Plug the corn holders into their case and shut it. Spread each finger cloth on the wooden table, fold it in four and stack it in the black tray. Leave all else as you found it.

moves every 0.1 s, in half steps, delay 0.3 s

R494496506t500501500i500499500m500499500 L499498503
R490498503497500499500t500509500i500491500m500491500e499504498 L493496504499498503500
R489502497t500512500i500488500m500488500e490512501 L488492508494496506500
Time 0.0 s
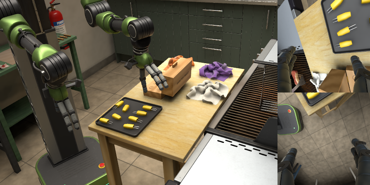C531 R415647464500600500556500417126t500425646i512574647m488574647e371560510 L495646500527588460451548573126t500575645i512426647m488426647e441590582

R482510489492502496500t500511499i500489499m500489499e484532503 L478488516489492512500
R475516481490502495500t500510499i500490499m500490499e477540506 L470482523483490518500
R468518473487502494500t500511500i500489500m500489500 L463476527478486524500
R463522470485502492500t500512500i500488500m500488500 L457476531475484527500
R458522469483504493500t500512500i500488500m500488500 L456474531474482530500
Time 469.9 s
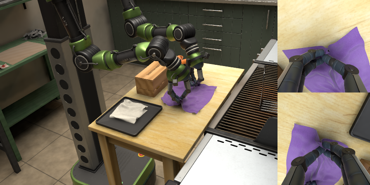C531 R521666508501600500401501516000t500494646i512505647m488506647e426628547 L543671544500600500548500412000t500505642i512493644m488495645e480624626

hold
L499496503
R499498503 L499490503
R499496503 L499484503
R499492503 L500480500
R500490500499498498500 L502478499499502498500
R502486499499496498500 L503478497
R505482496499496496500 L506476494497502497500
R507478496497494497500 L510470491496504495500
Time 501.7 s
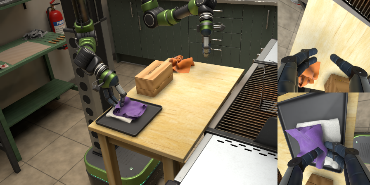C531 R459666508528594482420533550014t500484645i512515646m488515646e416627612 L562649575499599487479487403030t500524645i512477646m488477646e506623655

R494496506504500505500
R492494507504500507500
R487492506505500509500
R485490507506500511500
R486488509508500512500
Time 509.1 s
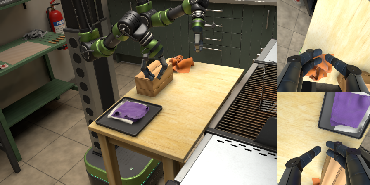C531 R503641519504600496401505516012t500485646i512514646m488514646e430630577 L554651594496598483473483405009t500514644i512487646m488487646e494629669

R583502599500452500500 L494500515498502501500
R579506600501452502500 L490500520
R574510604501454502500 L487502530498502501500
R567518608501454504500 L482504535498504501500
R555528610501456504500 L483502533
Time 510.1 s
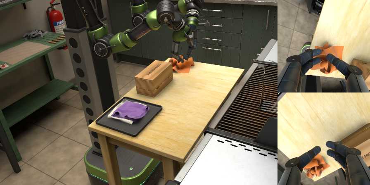C531 R533645559502600498411501454012t500484646i512514646m488514647e443627578 L549652604494598481470480407012t500515645i512486646m488486646e488630674

R507514535503488501500
R501506516
hold
hold
hold
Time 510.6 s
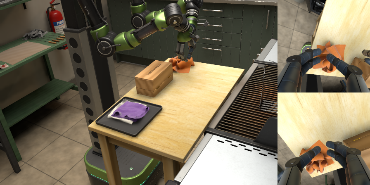C531 R538652575500600500422500438012t500484646i512514646m488514647e445627581 L548652606494598480470479407012t500515645i512486646m488486646e487630675

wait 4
R497498499
hold
hold
hold
R499500503499502498500 L498502501497494499500
R498504507501506497500 L499504503497488497500
R499508511503510495500 L499508503494480496500
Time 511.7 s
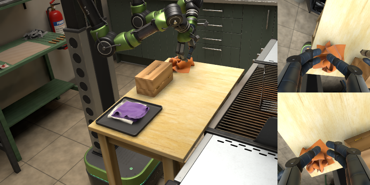C531 R538652575500600500422500438012t500484646i512514646m488514647e445627581 L548652606494598480470479407012t500515645i512486646m488486646e487630675

R500510513504514494500 L501510502492474494500
R500512513504516492500 L501512504489470493500
R501514515504518492500 L503512503489468491500
R501516515504518492500 L501514502489466491500
R502514514504518492500 L501514502489466491500
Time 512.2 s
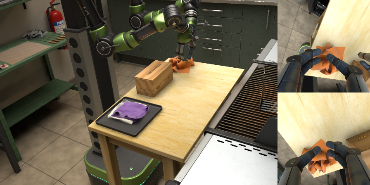C531 R538654576502600501418503442012t500484646i512514646m488514647e443628582 L549654606498597476480476405012t500515645i512486646m488486646e481631678

R502514514504518492500 L501514502489466491500
R501516515504518492500 L503514501489466491500
R502524518505518490500 L503522501489468493500
R502534520506518492500 L500530500491472492500
R502544520504514492500 L497540499494480496500
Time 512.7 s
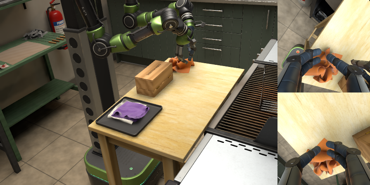C531 R539657579507600503412508453012t500484646i512514646m488514647e439629583 L550657606509595470499470405012t500515645i512486646m488486646e473631683

R501548516 L497544497
R500548513 L494546496
R501542510 L494542496
R501532508500500500500 L494534496
R500522506 L497522497
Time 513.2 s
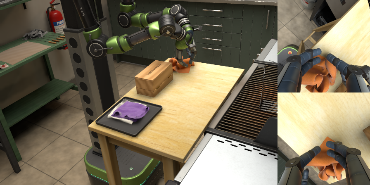C531 R540665583513599505408514463012t500484646i512514646m488514647e433630585 L550664606518593468515465408012t500515645i512486646m488486646e466630689

R499512503 L496512499
hold
hold
L498500501
hold
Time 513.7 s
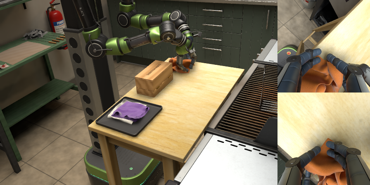C531 R541671584513599505408514463012t500484646i512514646m488514647e432630585 L550670605519593468515465408012t500515645i512486646m488486646e466630689

hold
R502500493500502500500 L505500496
R505498484 L511500490m500499501
R510498472500504500500 L522500484
R512498465500504500500 L527500479
R515500461500504500500 L530500477m500498501
R514500460500504500500 L532500477
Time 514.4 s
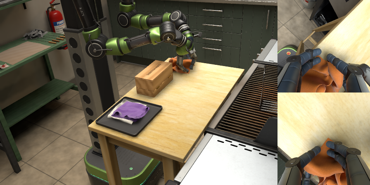C531 R541671582513599505408514464012t500484646i512514646m488514647e433630585 L551670604519593467516465408012t500515645i512486646m488486646e468630688

R514500460500504500500 L532500477
R515498457500506500500 L532500477m500497501
R516498459i500501500m500501500 L532500475
R515498457499506498500 L532500475
R516498459 L532500475m500496501
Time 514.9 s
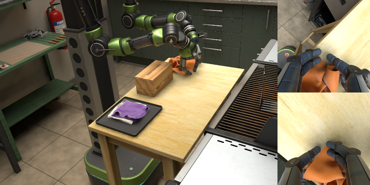C531 R544671575513599505407514466012t500484646i512514646m488514646e437629583 L557670600518593467516465408011t500515645i512486646m488487646e473631684

R516498459499506498500 L532500477
R514500460 L532500477
R514498460498506501500 L532500477
R514498460 L530500477
R513498464500504500500 L527500479m500496502
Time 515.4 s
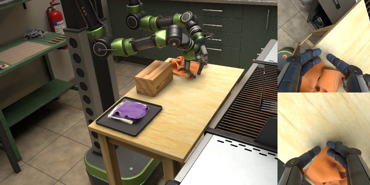C531 R548671566513599505406514470013t500484646i512515646m488515646e441628581 L564670595518593468516465408012t500515645i512486646m488486646e480631679

R508498474 L518500486
R504498486500502500500
hold
hold
hold
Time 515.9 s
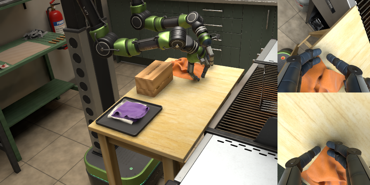C531 R551671558513599504405514473013t500484646i512515646m488515646e445627578 L570670590518593468516465408012t500515645i512486646m488485646e487630674

hold
R500500500499500503500
R500500500498500507500 L500502500
R500500500497500509500
R502500499497500509500 L500502500
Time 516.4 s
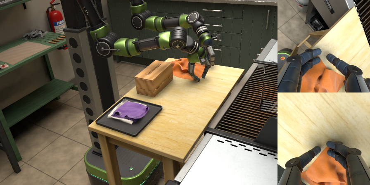C531 R551671558513599504405513473013t500484646i512515646m488515646e445627578 L571670590519593468516465408012t500515645i512486646m488485647e487630674

R502500499497500509500 L500502500m500497501
R501500497497500509500 L501502497
R507500489498502507500 L508502493
R512500479 L517500486m500497502
R516500472501504502500 L523500482
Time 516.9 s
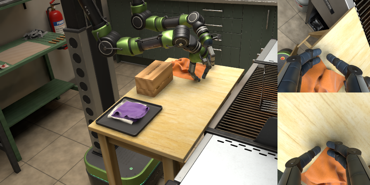C531 R551671557507600502404507473013t500484646i512515646m488515646e448626578 L571670590518593468516465408012t500515645i512486646m488486646e487630674

R517500467500504500500 L527500479
R518498467500504500500 L529502478
R518500467500504500500 L529500480
R518498467500504500500 L527500481m500496501
R518498467500504500500 L527500481
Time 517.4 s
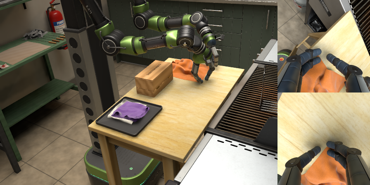C531 R554671553504600501403504475013t500484646i512515646m488514646e453624576 L575670587518593468516465408012t500515645i512486646m488486647e491630671

R517498467500504500500 L527500479
R518498467497504499500 L527500479
R517500467497506499500 L527502479m500496501
R518498467 L527500479
R517498469500504500500 L527500481
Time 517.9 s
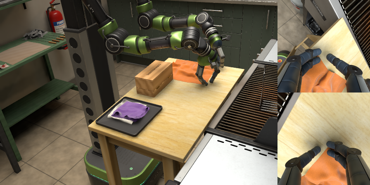C531 R558671546504600501403504478013t500484646i512515646m488514646e458621572 L581670582518593468516465408012t500515645i512486646m488486647e497628667

R516498472500504500500 L525500481
R512498479 L517500488
L508500493
hold
hold
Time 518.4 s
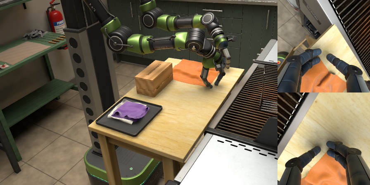C531 R562671539504600501402504481013t500484646i512515646m488514646e463619569 L587670578518593468515465408012t500515645i512486646m488485646e503626663

hold
Lm500497501
Lm500498501
R498494501 Lm500498502
R496488501499500498500
R495486504498498494500
R494490506496494489500
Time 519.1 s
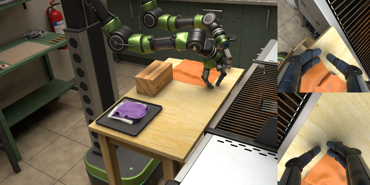C531 R563671538504600500402504481013t500484646i512515646m488514646e463618568 L588670578519593468515465408012t500515645i512486646m488485646e504626662

R492494509497492484500
R489496512496490480500 Lm500497501
R487496513495490478500
R487496513494490477500
R489498512495490478500
